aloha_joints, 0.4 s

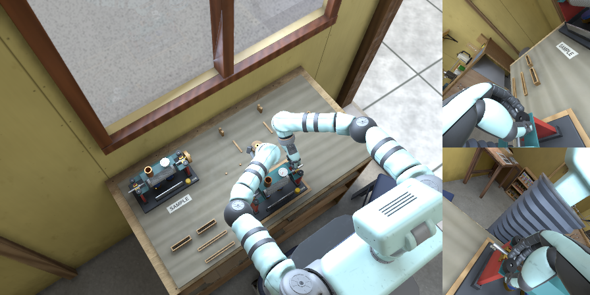R joints 71 28 -83 56 151 -115 -94, 440 -128 150, 0 0 -100, -98 18 0, 16, tips 8 24 104, 21 54 105, 6 53 105. L joints 72 15 -84 63 129 -141 -130, 442 88 150, 0 1 -100, 36 -93 -1, 18, tips 17 -24 105, 20 -55 105, 5 -53 105. Torso joints 386. Base. Camera 50 435 1609, 37 -22 -90, -56 -83 -3
[1.265, 0.259, -1.463, 1.108, 2.259, -2.465, -2.269, 0.22, 0.017, -0.024, 0.105, 0.020, -0.055, 0.105, 0.005, -0.053, 0.105, 1.232, 0.483, -1.445, 0.969, 2.633, -2.002, -1.641, 0.20, 0.008, 0.024, 0.104, 0.021, 0.054, 0.105, 0.006, 0.053, 0.105, 0.386, 0.000, 0.000, 0.000]

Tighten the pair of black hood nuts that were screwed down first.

[1.296, 0.228, -1.476, 0.873, 2.490, -2.373, -2.021, 0.36, 0.014, -0.018, 0.104, 0.020, -0.060, 0.105, 0.005, -0.060, 0.105, 1.259, 0.407, -1.469, 0.964, 2.580, -2.213, -1.831, 0.37, 0.012, 0.017, 0.104, 0.020, 0.060, 0.105, 0.006, 0.061, 0.105, 0.386, 0.000, 0.000, 0.000]
